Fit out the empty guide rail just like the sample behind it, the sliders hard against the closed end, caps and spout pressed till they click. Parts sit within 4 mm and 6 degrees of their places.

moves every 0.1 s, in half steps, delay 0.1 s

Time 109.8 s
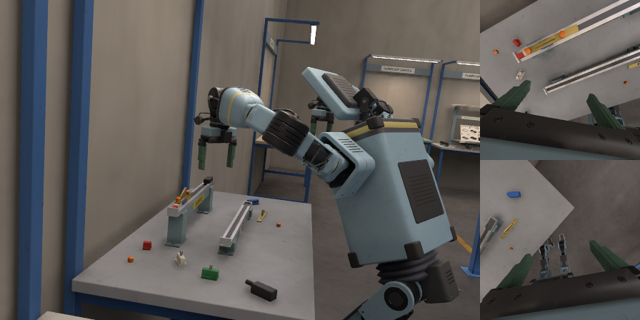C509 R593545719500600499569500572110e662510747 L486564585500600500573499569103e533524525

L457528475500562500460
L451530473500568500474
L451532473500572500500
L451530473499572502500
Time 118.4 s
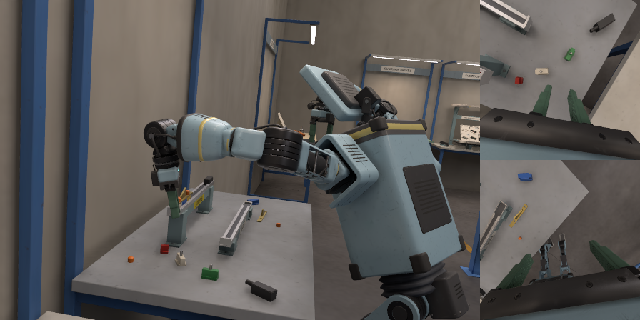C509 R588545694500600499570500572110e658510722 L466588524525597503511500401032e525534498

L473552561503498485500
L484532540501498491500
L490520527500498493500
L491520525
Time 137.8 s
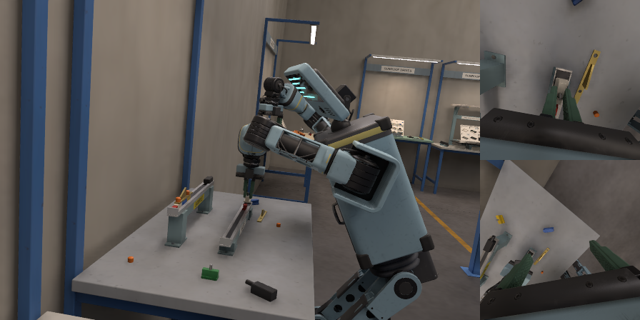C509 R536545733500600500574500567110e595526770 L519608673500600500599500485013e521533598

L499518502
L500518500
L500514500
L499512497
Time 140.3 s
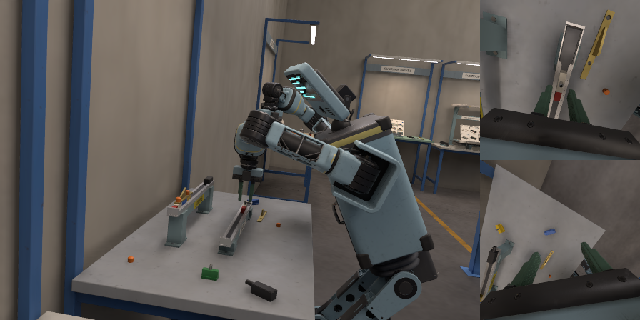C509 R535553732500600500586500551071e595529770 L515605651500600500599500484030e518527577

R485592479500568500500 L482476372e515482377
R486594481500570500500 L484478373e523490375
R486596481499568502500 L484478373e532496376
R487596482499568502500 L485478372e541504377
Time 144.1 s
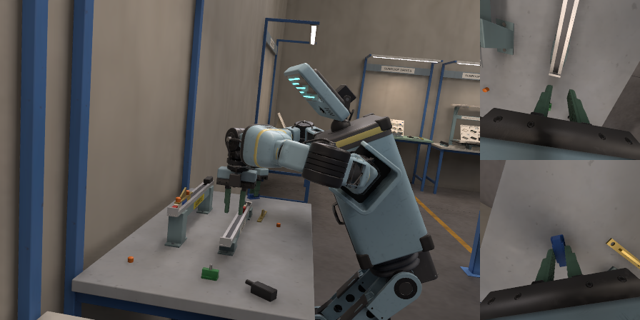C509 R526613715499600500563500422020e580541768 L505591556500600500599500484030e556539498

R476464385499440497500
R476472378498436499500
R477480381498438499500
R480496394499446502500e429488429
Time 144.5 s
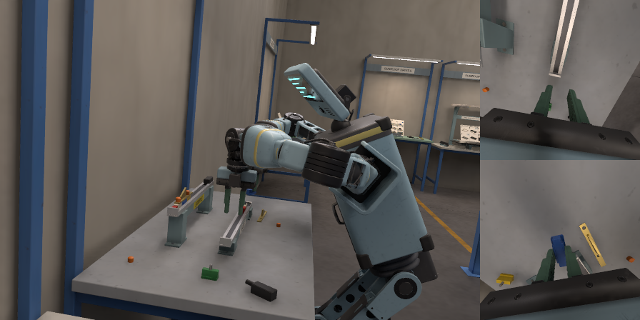C509 R522603692501600500589500455020e563533755 L504591556500600500599500485030e555538498

R485514416499458502500
R491524454499476502500
R495524485
R500516500
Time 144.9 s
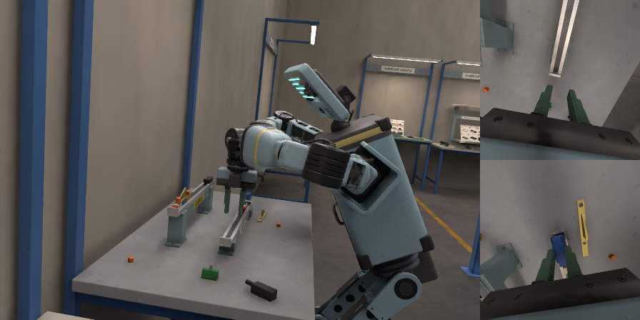C509 R519605674500600500599500484020e551533743 L504591556500600500599500485030e555539498

R501506503500500500500
hold
R500500500
hold
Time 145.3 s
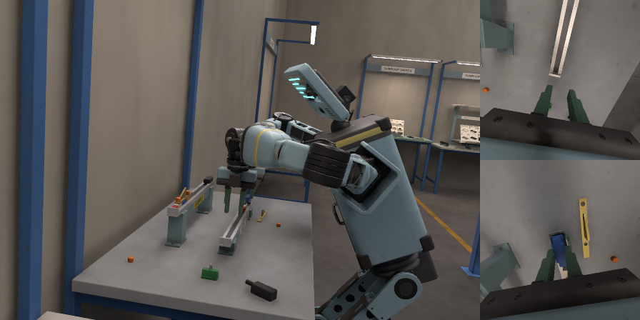C509 R519607674500600500599500485020e550534743 L505591556500600500599500484030e555539498

hold
R500506496
R500514493
R502518494
R501518498
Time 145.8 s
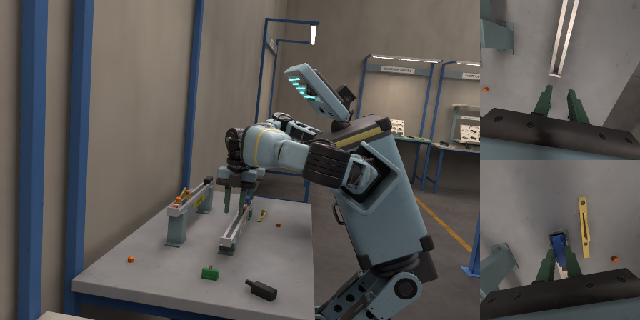C509 R519608673500600500599500485020e549535742 L505591556500600500599500485030e556539498

R500516500
R501514498
R499506487
R496502476
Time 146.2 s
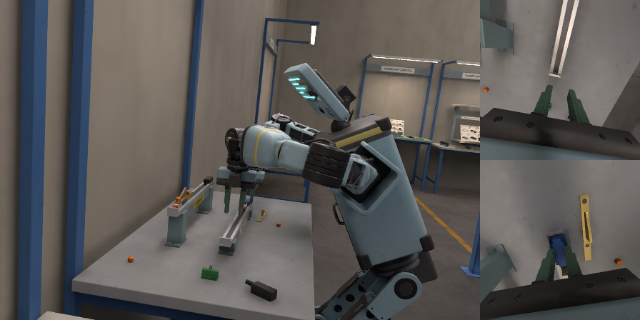C509 R519612673500600500599500485020e549537741 L504591556500600500599500484030e555539498

R495502463
R493502452
R492502442e470498450
R491502440e471496448
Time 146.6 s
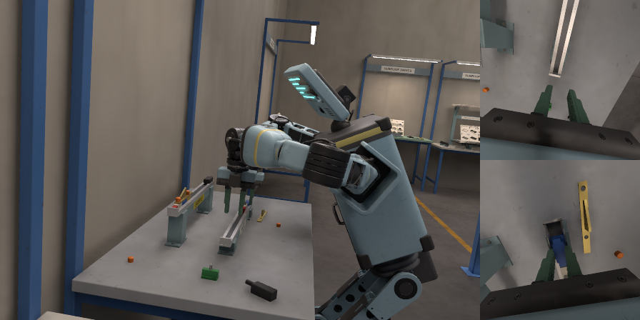C509 R518612666500600500599500485020e545537735 L505591556500600500599500484030e555539498

R492502445e475500453
R493502455e482502462
R497502475498500499500e489500476
R499502490
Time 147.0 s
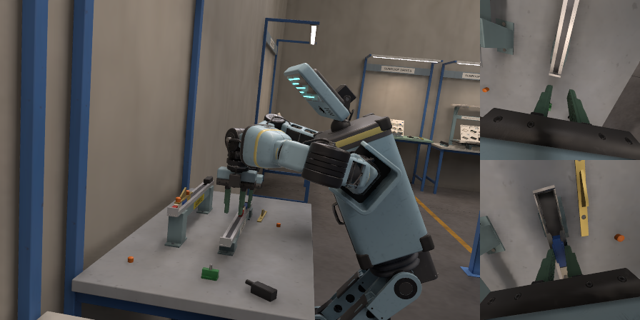C509 R516612654500600500599500485020e540536725 L504591556500600500599500484030e555539498

hold
hold
R500502500500500500517
hold
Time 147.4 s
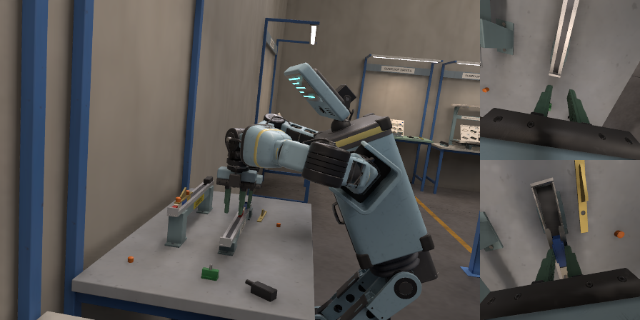C509 R516612653500600500599500485020e539536724 L505591556500600500599500484030e556538498

hold
hold
hold
hold
R500476500500500500511
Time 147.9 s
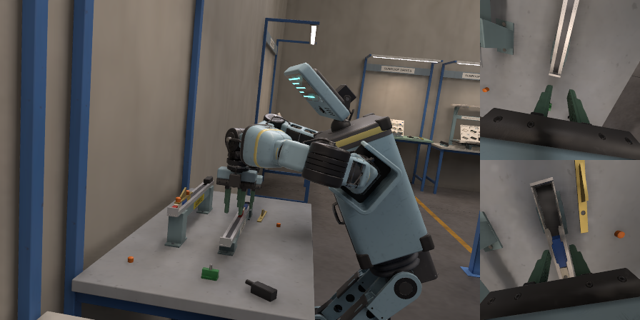C509 R516612653500600500599500485037e539536724 L505591556500600500599500484030e556538498

R499446502
R494416506500506500500
R488400511500516500500
R471412527500538500500
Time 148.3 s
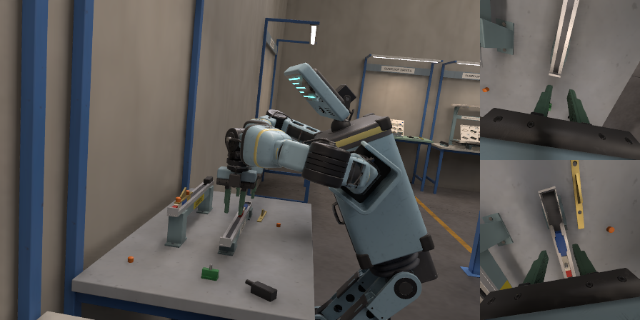C509 R515599654500600499598500482048e541531726 L505591556500600500599500484030e556538498

R457440541501558498500e520466513
R449468550501568498500
R446484551500570500500
R447492549500570500500
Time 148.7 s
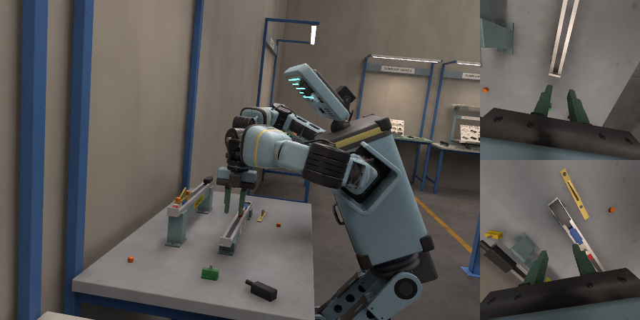C509 R505587663500600500582500443048e545524728 L504591556500600500599500484030e555539498

R447496549500570500500
R447494549502570501500
R447494549502570501500e501494498
R447494549500570500500e500494496
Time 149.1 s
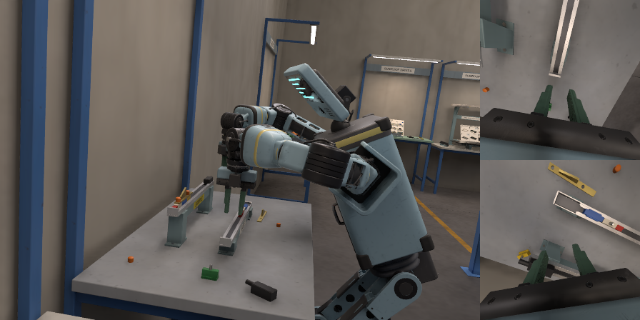C509 R494586673500600500542500409048e546525730 L505591556500600500599500485030e556539498

R447494549500570500500
R449496550502570501500
R447492549501568503500
R447494549500568500500
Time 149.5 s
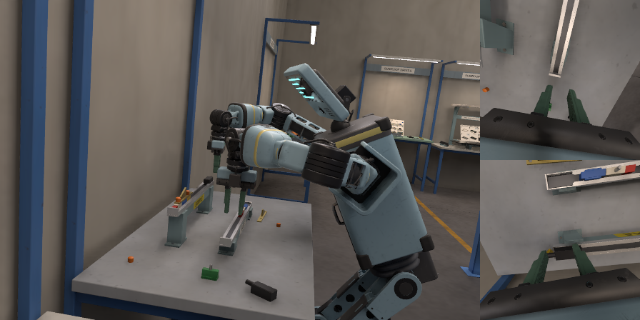C509 R483584682500600500496500400048e545524729 L504591556500600500599500484030e555539498

R447496549500570500500
R448500547502568501500
R450506549502566501500
R455526545502562501500
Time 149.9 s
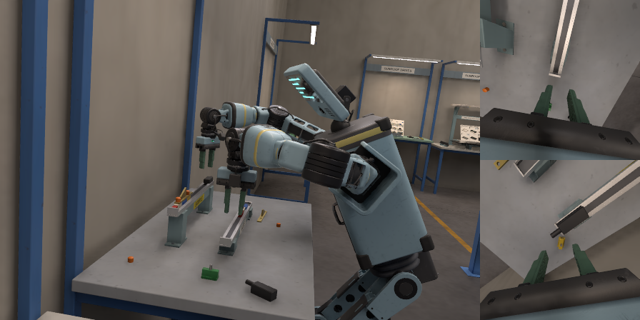C509 R470583694500600500442500418048e542527724 L504591556500600500599500485030e555539498

R459550538502554501500
R473570523500534500500
R489582510500514500500
R498586503
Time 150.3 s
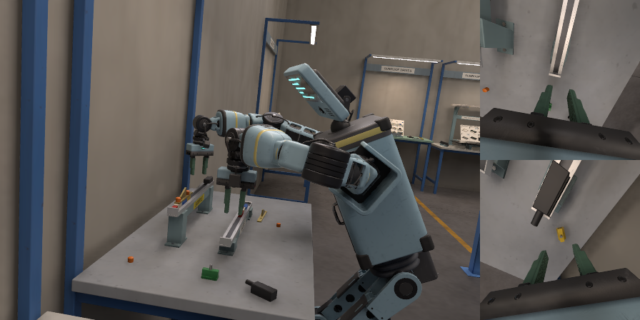C509 R463595700501600500419500442048e538535720 L504591556500600500599500484030e555539498

R502582501e493532503
R500564500
R499540497
R500520500
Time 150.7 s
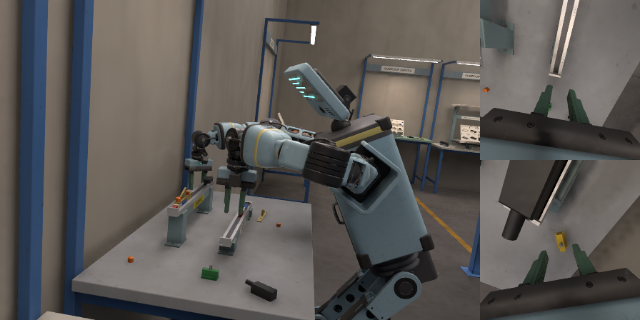C509 R463611700500600500418500442048e536542720 L504591556500600500599500485030e556538498

R500504500
hold
hold
hold
R498518499
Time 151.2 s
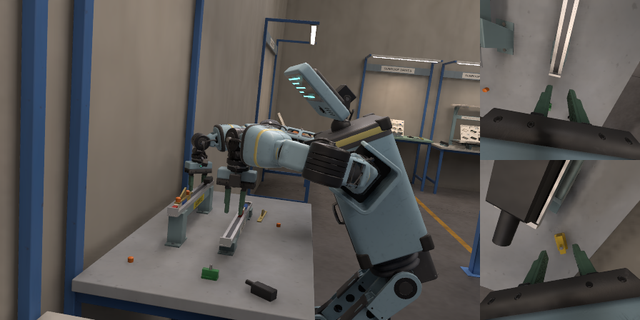C509 R463612700500600500418500442048e536543720 L505591556500600500599500484030e556538498

R497536498
R498546496
R497538498
R500524500
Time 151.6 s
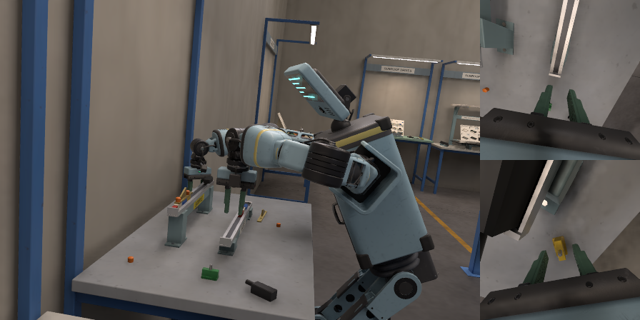C509 R462619700500600500418500442048e536547719 L504591556500600500599500484030e556538498

hold
hold
hold
R500500500500500500460
R500500500500500500460
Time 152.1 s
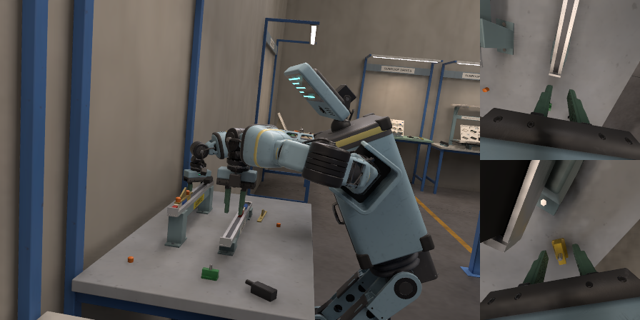C509 R462621700500600500418500442048e535549719 L505591556500600500599500484030e556538498

R500498500500500500460
R500498500500500500469
hold
hold
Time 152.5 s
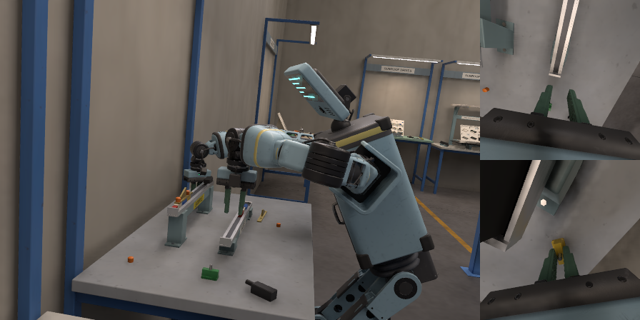C509 R462621700500600500418500442013e535549719 L505591556500600500599500484030e556538498

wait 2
R500478500
R500452500
R498418499
R501400498500500500500
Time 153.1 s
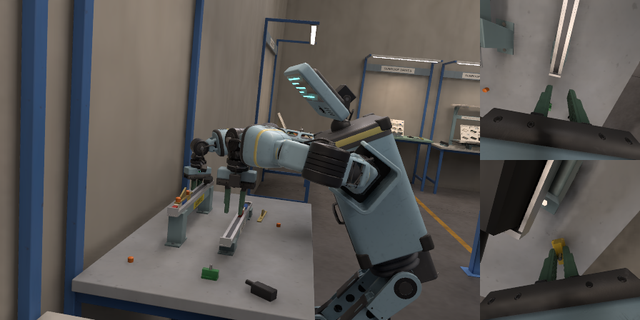C509 R462616700500600500418500442013e536546719 L504591556500600500599500484030e556538498

R503386499
R511388498
R535400494
R566418490500500500500e547424552
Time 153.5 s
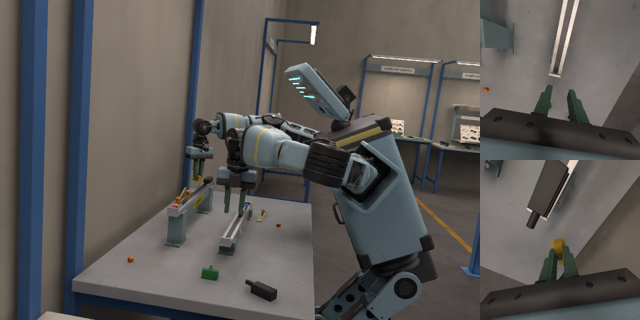C509 R463593700500600500419500442013e538534720 L504591556500600500599500485030e556538498

R588446485
R599470483
R593504484
R578532486498500499500
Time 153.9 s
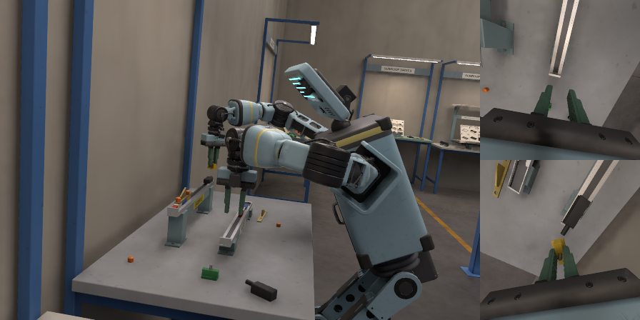C509 R481580697499600501419500442013e549520733 L505591556500600500599500484030e556538498

R551552490
R521554497
R506538499
R500516500
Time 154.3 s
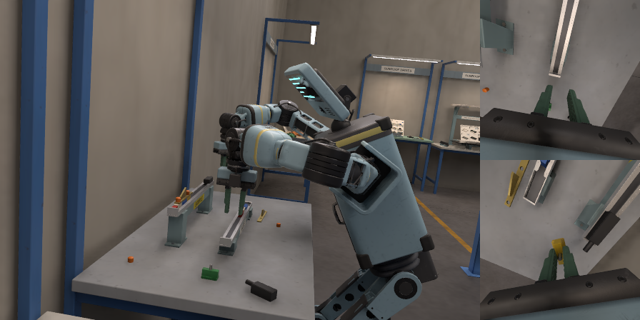C509 R492589696500600500418500442013e554521740 L505591556500600500599500485030e556538498

hold
R500500500
hold
B498502500
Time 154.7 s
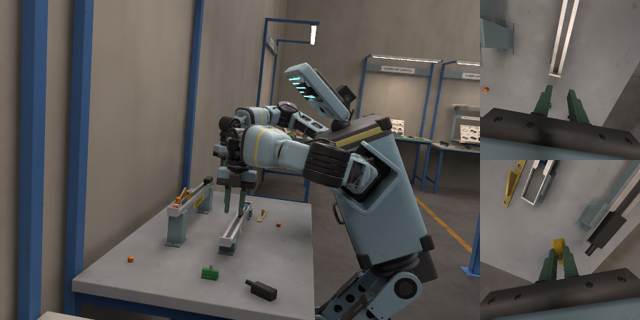C509 R492591696500600500418500442013e554522741 L505591556500600500599500485030e556538498

B495507500
B491513500
B487518500
B483523500
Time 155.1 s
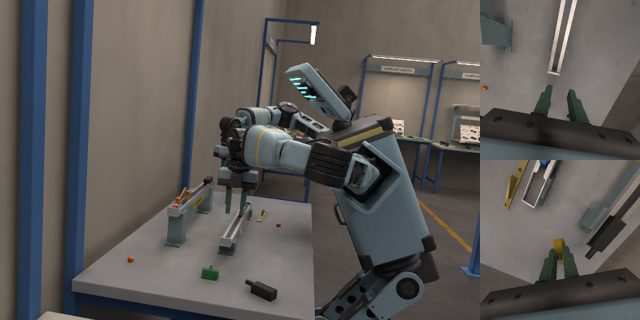C509 R493591693500600500418500442013e555522738 L506591553500600500599500484030e557538495

B480527500
B478530500
B476533500
B474535500
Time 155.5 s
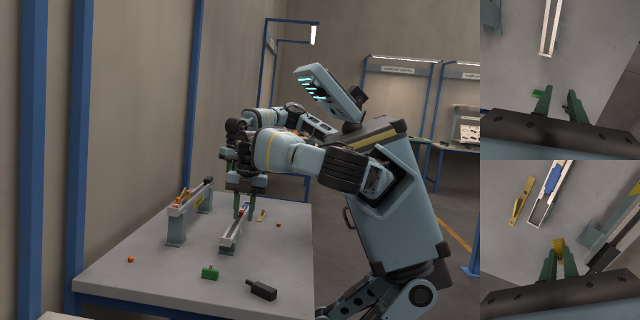C509 R500591680500600500418500442013e562522725 L513591541500600500599500484030e564538483

B473536500
B474536500
B474536500
B475534500
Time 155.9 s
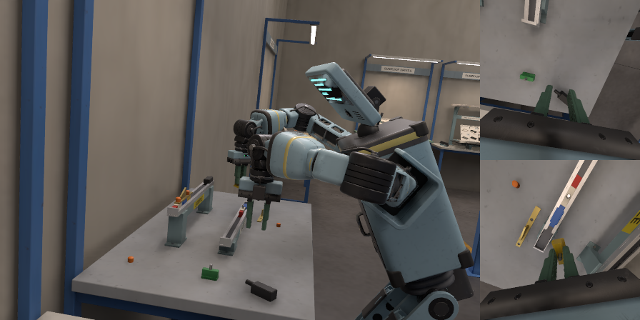C509 R509591663500600500418500442013e571522708 L522591524500600500599500484030e573538466

B477532500
B480528500
B482524500
B486519500
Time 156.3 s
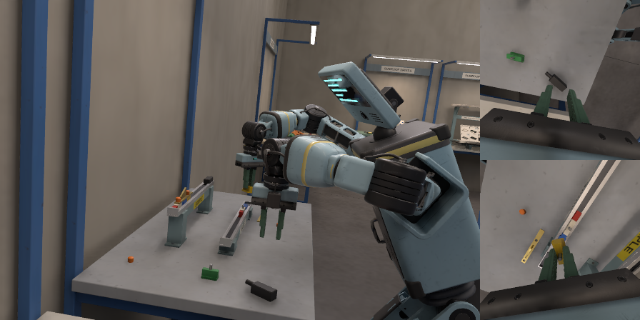C509 R517591648500600500418500442013e579522693 L530591508500600500599500484030e581538450

B490514500
B494509500
hold
hold
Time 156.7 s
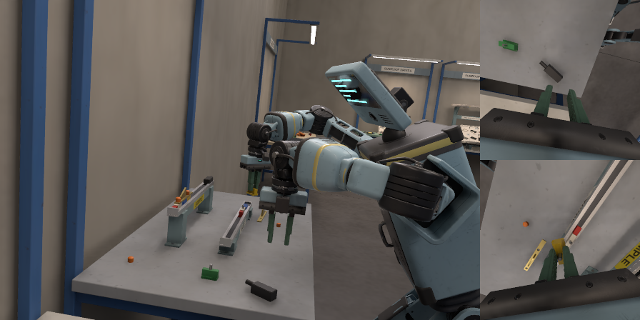C509 R521591641500600500418500442013e582522686 L534591501500600500599500484030e584538443

hold
hold
hold
hold
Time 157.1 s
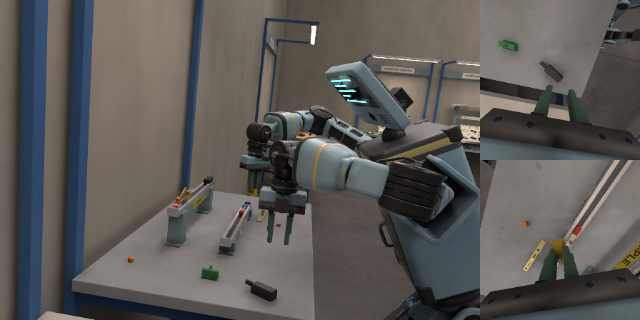C509 R521591641500600500418500442013e582522686 L533591502500600500599500484030e584538443

hold
hold
R499504521500514500500
R497510541500530500500
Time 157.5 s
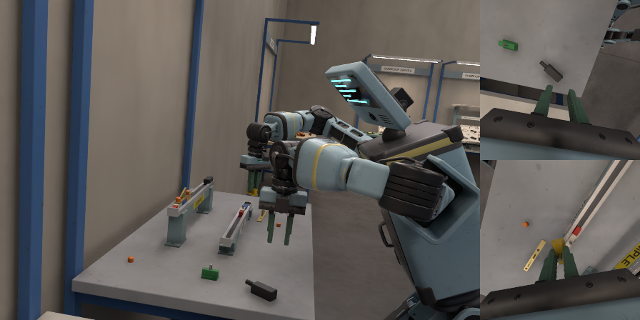C509 R521591641500600500418500443013e582522686 L533591501500600500599500484030e584538443

R495518568500546500500
R494522587500558500500
R495524597500566500500e523530541
R494528594500566500500
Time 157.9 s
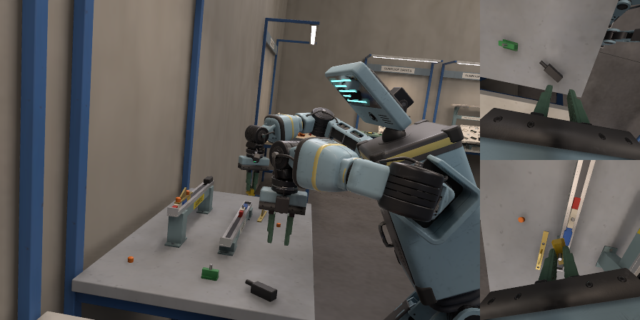C509 R519595657500600500403500477013e586524691 L533591501500600500599500484030e584538443

R494540579500554500500
R495550559500540500500
R499544531502522501500
R501528510
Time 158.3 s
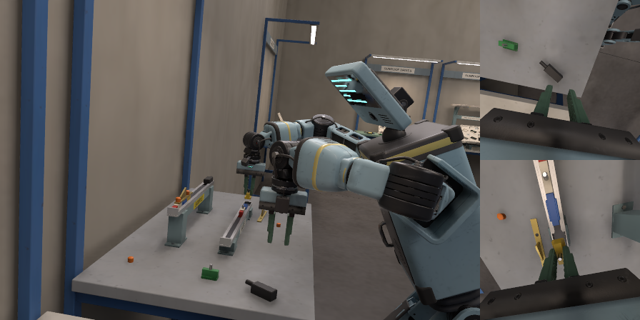C509 R518604672500600499401500514013e589531698 L533591501500600500599500485030e584538443

R500512500
hold
hold
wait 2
R499506497
